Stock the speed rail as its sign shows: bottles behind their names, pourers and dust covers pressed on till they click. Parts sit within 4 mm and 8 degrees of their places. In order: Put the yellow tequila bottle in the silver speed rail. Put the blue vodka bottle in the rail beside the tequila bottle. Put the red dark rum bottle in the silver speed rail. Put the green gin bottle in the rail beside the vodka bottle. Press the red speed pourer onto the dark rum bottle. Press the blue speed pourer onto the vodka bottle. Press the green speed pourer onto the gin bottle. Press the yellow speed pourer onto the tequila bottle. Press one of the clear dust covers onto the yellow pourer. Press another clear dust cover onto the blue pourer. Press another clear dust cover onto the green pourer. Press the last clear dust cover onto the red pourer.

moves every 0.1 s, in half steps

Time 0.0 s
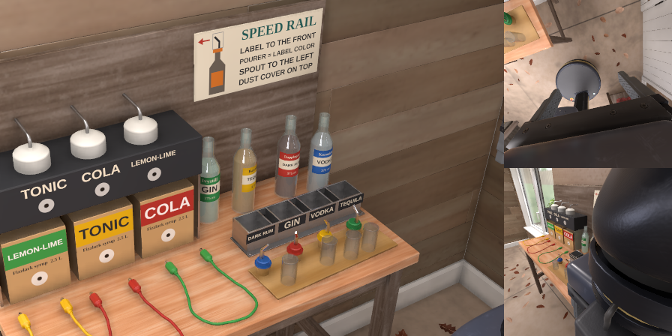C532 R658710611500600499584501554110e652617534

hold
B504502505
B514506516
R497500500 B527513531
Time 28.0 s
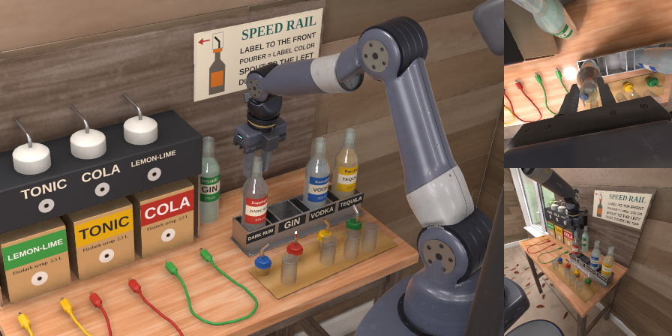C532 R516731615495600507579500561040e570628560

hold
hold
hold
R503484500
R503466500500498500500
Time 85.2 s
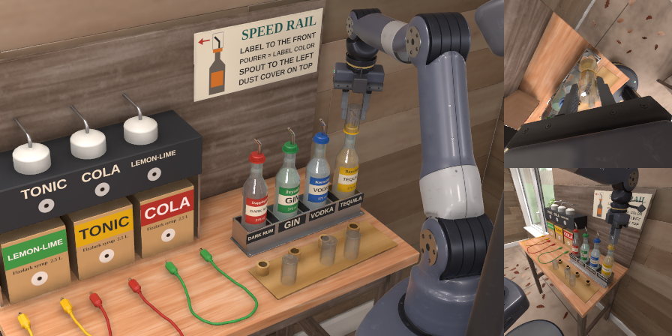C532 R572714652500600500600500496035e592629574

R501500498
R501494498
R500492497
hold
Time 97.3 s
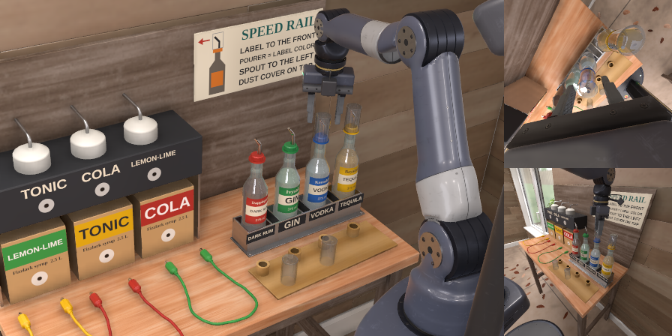C532 R553709639500600500600500497052e586625566

R502444494
R503470481
R503506469
R506542450
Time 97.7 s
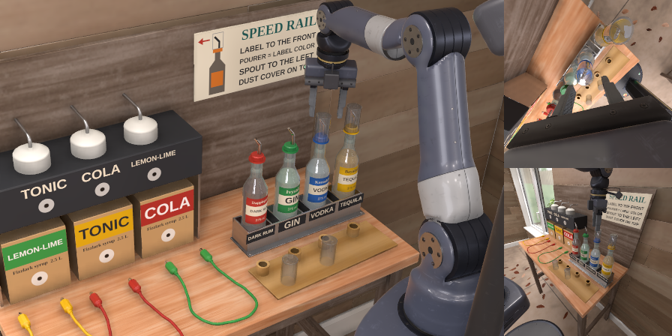C532 R554704636500600500600500497052e588623562

R507570433
R509586421
R509590418
R510590417
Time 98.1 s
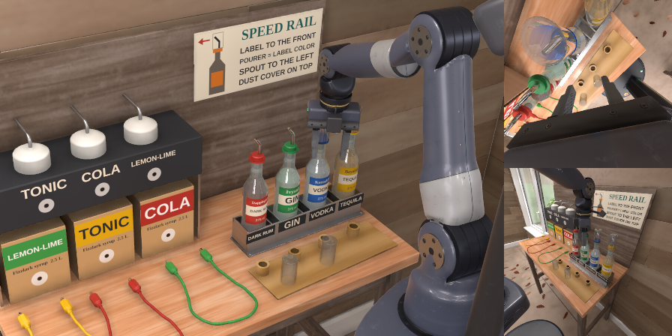C532 R556722620500600500600500496052e589620555

R510590417
R511592420
R509594421
R508598438
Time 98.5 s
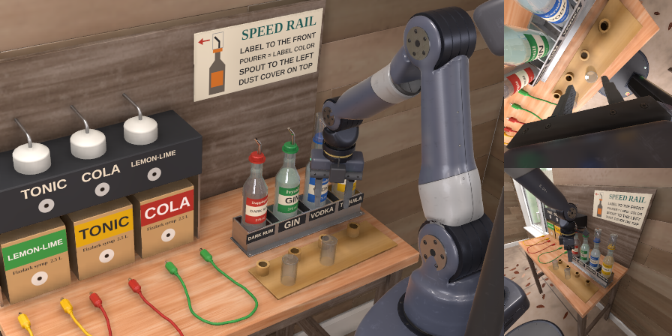C532 R558742602500600500600500496052e587620554

R504596459
R501574480
R501544493
R501520498
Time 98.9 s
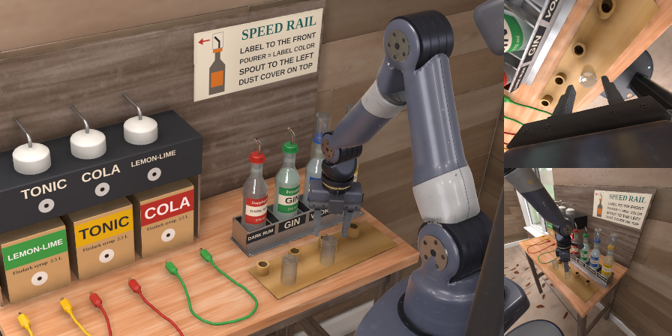C532 R559759596500600500600500496052e581625562

R502508501
R502502501
hold
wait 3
R500510500
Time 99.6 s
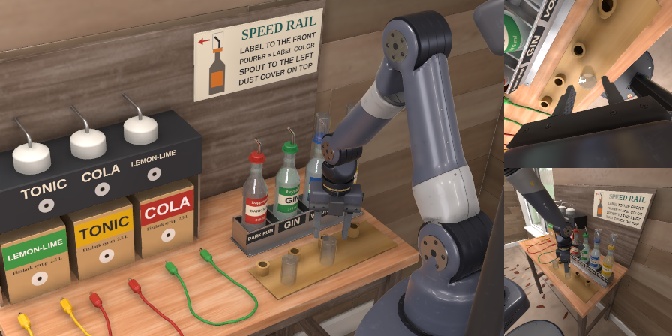C532 R559759597500600500600500496052e580626563

R500524500500500500496
R502536501
R502542501500500500497
R501536498
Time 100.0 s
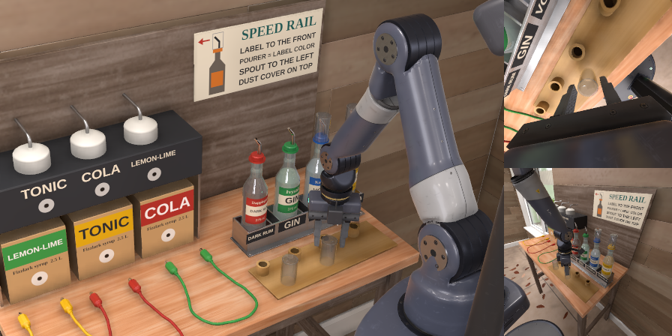C532 R559767597500600500600500496046e577630569

R501524498
hold
R500502500
R500500500502500501483
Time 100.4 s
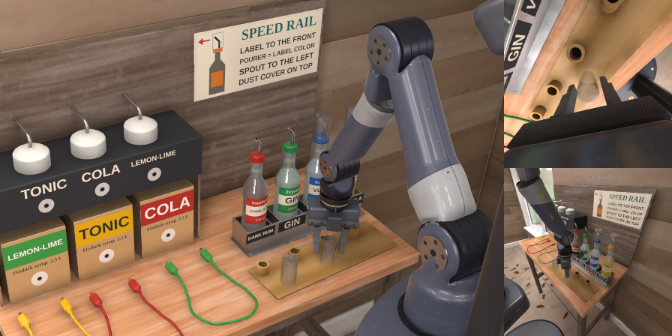C532 R559770597500600500600500496046e575632571

hold
hold
hold
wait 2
R501484498500500500490
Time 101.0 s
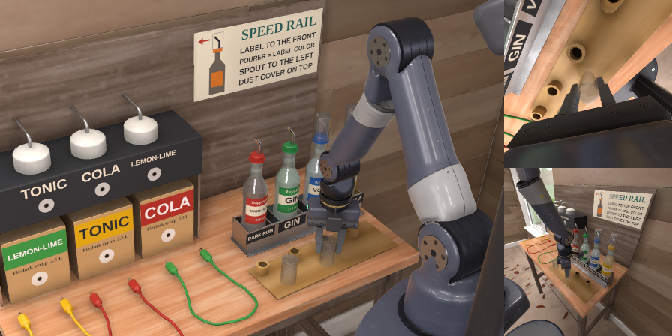C532 R559770597500600500600500496035e575632571

R501464498
R501434498
R502406501
R500388503
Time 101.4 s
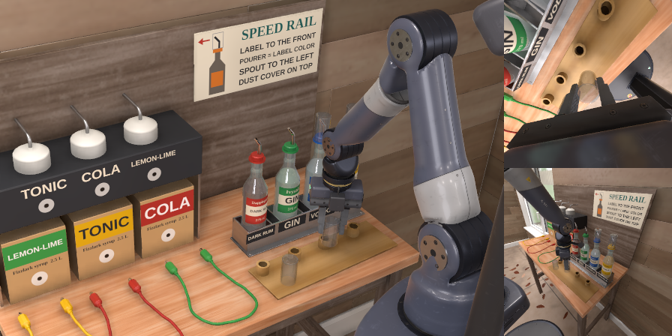C532 R559753597500600501600500496035e582624561

R497384503
R494382508
R491380513
R485384521
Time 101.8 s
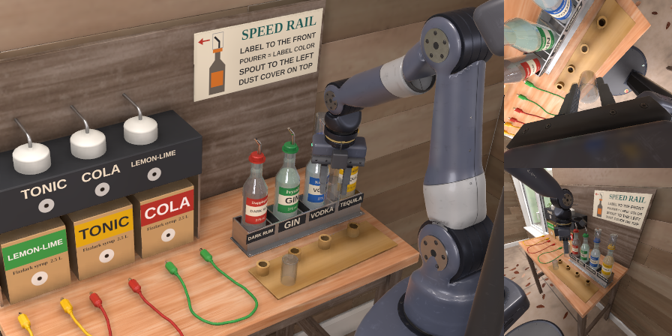C532 R558731599500600501600500496035e592617544

R478384529
R472392539
R463402550
R451418566
